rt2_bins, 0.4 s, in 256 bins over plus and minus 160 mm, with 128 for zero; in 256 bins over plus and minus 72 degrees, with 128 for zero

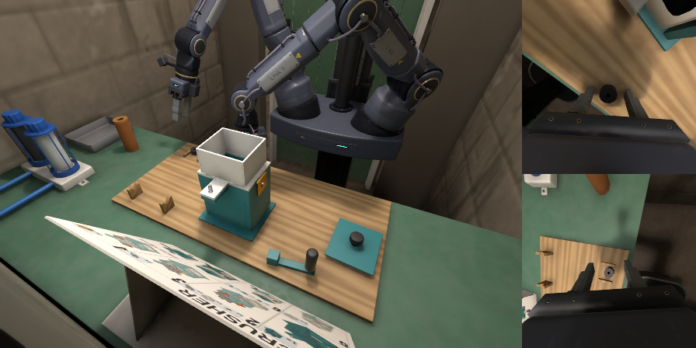R 358 -453 145, 26 -22 -94, -95 -23 -21, 54. L 373 -188 31, 0 0 -100, 62 -78 0, 57. Camera 917 147 513, -68 -37 -63, -46 89 -2

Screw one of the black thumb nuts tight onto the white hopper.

0 128 128 128 128 128 128 129 128 128 128 128 127 128 255
